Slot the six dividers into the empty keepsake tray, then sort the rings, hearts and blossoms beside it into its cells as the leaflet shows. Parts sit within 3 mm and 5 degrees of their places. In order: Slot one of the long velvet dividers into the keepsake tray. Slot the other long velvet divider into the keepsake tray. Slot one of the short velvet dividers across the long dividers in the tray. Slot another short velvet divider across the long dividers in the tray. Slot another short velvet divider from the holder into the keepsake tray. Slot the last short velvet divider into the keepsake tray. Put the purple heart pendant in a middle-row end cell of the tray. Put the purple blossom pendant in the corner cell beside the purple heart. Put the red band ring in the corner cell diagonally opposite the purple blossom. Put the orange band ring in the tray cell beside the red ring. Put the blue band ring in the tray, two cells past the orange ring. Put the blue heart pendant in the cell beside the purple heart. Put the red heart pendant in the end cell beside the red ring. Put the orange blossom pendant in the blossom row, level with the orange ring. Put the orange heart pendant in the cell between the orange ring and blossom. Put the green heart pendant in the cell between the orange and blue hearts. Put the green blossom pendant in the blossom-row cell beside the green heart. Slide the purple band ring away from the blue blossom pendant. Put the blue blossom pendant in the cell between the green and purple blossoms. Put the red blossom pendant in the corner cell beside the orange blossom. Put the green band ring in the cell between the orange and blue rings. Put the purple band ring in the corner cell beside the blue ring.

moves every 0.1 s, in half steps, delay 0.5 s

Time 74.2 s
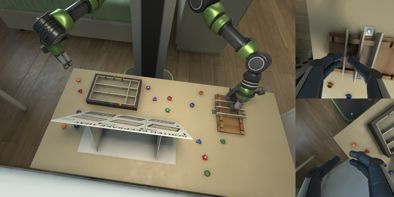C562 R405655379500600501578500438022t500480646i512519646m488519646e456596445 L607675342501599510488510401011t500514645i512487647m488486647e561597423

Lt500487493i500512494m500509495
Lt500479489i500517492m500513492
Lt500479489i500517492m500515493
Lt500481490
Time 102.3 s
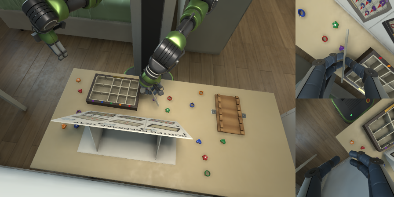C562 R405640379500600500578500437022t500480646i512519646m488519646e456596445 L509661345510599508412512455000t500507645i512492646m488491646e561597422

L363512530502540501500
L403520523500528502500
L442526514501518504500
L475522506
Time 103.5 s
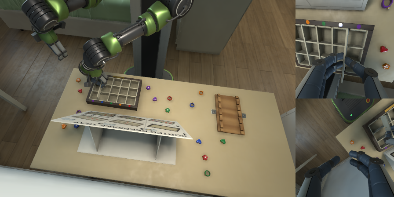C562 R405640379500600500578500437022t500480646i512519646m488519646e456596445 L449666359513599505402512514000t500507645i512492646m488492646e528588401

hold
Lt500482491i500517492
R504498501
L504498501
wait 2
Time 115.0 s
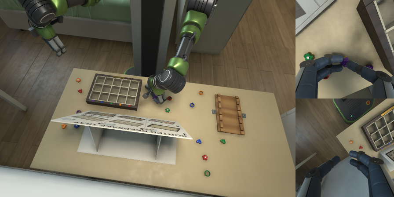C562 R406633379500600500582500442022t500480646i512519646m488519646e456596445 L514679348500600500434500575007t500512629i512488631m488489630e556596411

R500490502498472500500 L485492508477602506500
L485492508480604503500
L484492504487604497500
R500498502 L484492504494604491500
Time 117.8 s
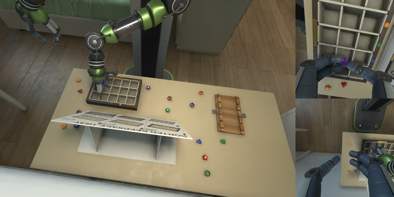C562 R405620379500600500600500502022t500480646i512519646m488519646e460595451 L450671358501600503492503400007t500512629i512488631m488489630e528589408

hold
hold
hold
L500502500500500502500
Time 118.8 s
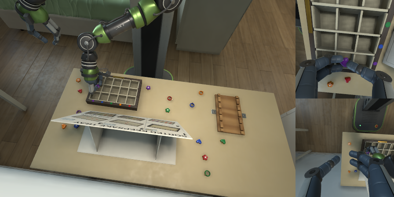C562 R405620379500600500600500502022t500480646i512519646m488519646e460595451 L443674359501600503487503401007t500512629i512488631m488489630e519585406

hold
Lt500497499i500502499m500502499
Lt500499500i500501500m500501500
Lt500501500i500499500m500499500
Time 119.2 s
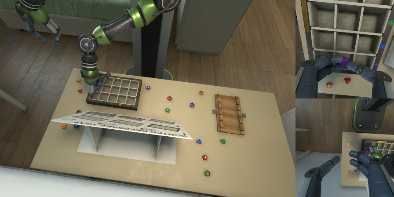C562 R405620379500600500600500502022t500480646i512519646m488519646e460595451 L443675358500600503487503401007t500512629i512488631m488489630e518584405

Lt500502500i500498500m500498500
Lt500504500i500496500m500496500
Lt500509500i500491500m500491500
Lt500512500i500488500m500488500
hold
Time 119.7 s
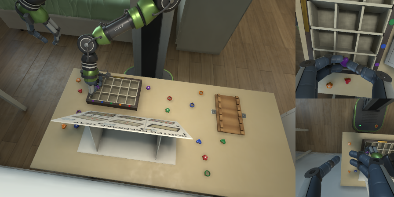C562 R405620379500600500600500502022t500480646i512519646m488519646e460595451 L443675358500600503487503401007t500512630i512488631m488489631e518584405

Lt500508500
Lt500506501i500498500
L504498501500498500500
L511488502500488500500t500501500
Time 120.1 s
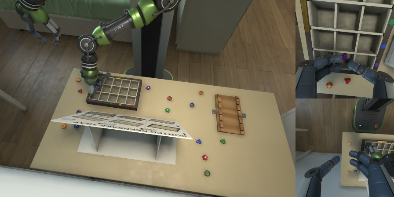C562 R405620379500600500600500502022t500480646i512519646m488519646e460595451 L443675358500600503487503401015t500516630i512484631m488485631e518584405

L521478503500472500500t500499500
L541476507500448500500
L557480507498426500500
L572488508498406499500t500499500
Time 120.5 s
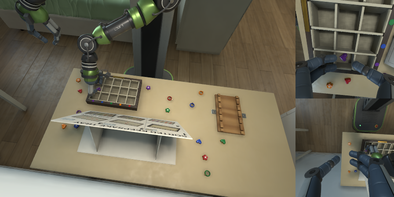C562 R405620379500600500600500502022t500480646i512519646m488519646e460595451 L443675359500600503487503401033t500525629i512475631m488476631e518584405

L578494508500396498500
L580496510500392498500
L582500509500390498500
L582500509500390498500
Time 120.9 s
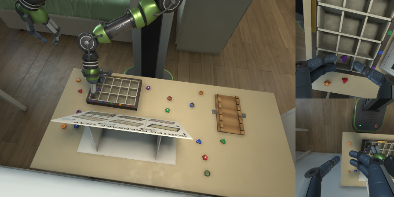C562 R405620379500600500600500502022t500480646i512519646m488519646e460595451 L446673359499600503502503400035t500527629i512475631m488475631e521586406

L582498509500390498500
L585498511501392504500
L582498509498392511500
L583500511494394520500
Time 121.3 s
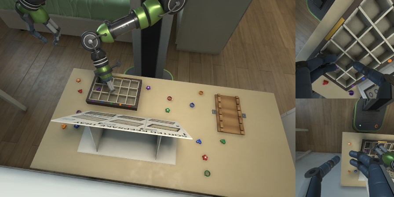C562 R405620379500600500600500502022t500480646i512519646m488519646e460595451 L459671360498600502558503419034t500526629i512475631m488475631e525588407

L581500512492396527500
L583500511494398526500
L583500511499396523500
L580502510506394515500
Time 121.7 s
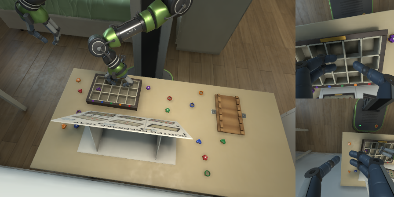C562 R405620379500600500600500502022t500480646i512519646m488519646e460595451 L473671361496600499596503473034t500526629i512475631m488475631e530590406

L578506508512396509500
L572514508517402502500
L563522506519414495500
L545532506520438489500
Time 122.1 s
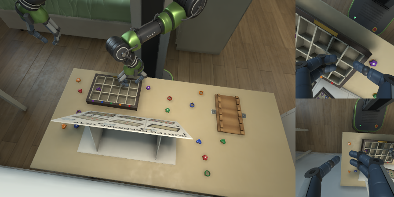C562 R405620379500600500600500502022t500480646i512519646m488519646e460595451 L487671363485598489592518536034t500526629i512475631m488475631e547595413

L527536502520462489500
L513528501515484492500
L504514501507494496500
hold
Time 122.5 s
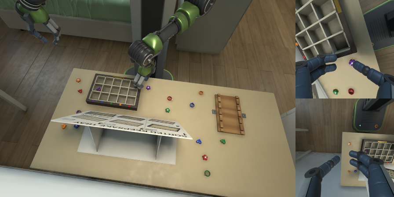C562 R405620379500600500600500502022t500480646i512519646m488519646e460595451 L501672364487598486550519584034t500526629i512475631m488475631e557597419

hold
hold
hold
hold
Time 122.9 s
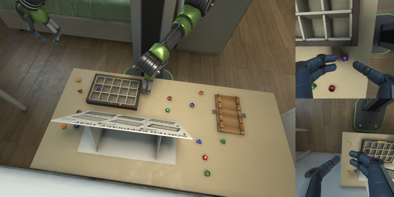C562 R405620379500600500600500502022t500480646i512519646m488519646e460595451 L507678365496600495524506597034t500526629i512475631m488475631e556596416

hold
hold
L500510500503496495500t500495500i500505500m500505500
L498518500508490492500
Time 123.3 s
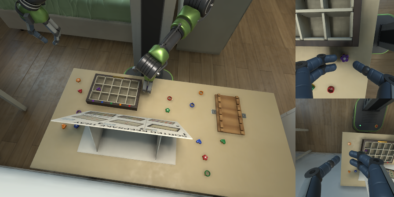C562 R405620379500600500600500502022t500480646i512519646m488519646e460595451 L507679365496600496523505597034t500526629i512475631m488475631e555596415

L498522500t500495500i500505500m500505500
L500518500505494497500t500495500i500505500m500505500
L500514500t500495500i500505500m500505500
L500508500t500495500i500505500m500505500
Lt500495500i500505500m500505500
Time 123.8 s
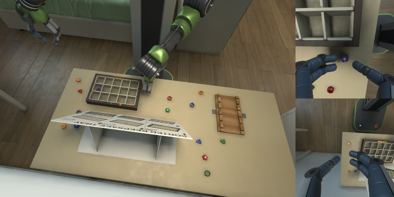C562 R405620379500600500600500502022t500480646i512519646m488519646e460595451 L507680365498600497522504598030t500524629i512477631m488477631e555596415

Lt500495500i500505500m500505500
Lt500499500i500501500m500505500
Lt500499499i500502499m500501499
Lt500497498i500503498m500502498
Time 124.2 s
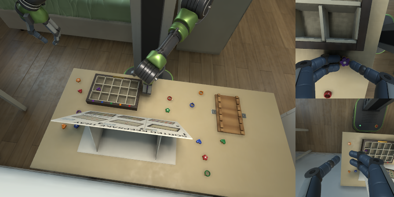C562 R405620379500600500600500502022t500480646i512519646m488519646e460595451 L507683364500600500518500598018t500518629i512483631m488483631e552596411

hold
hold
hold
hold
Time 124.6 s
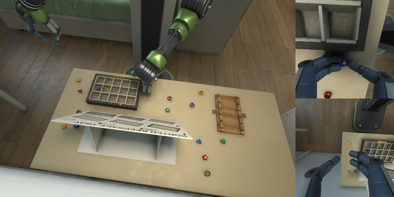C562 R405620379500600500600500502022t500480646i512519646m488519646e460595451 L507683364500600500518500598013t500516630i512485632m488486632e552595411

hold
L500502502
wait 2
L500496502496500501500t500497498
L500488502491502504500
L500466502485508508500
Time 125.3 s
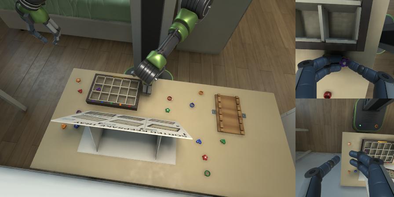C562 R405620379500600500600500502022t500480646i512519646m488519646e460595451 L507683364500600500518500598013t500515629i512485631m488486631e552595411

L500448502480518511500t500497499m500503498
L501442504477540514500
L499448504474564512500
L494464501477584506500
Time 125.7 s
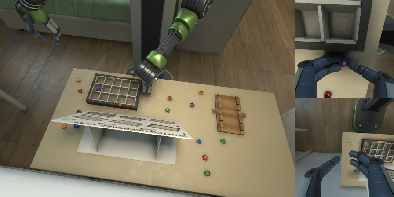C562 R405620379500600500600500502022t500480646i512519646m488519646e460595451 L507683364500600499518501598013t500515629i512485631m488486631e552596411

L494478499481594498500
L491490498488600491500
L491496498494600485500
L491498498503600479500
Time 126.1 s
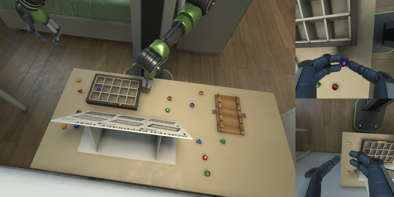C562 R405620379500600500600500502022t500480646i512519646m488519646e460595451 L506675364492599487533515593013t500515629i512485631m488486631e557597419

L491498498509600475500
L489498498511600477500
L489498498510600481500
L491498498505602488500
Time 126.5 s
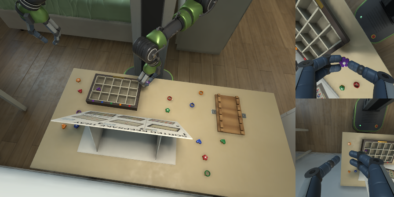C562 R405620379500600500600500502022t500480646i512519646m488519646e460595451 L505671364484597484578523558013t500515629i512485631m488486631e560597422

L494500499503602495500
L492500500502604500500
L487498499500604502500
L474498494501604504500
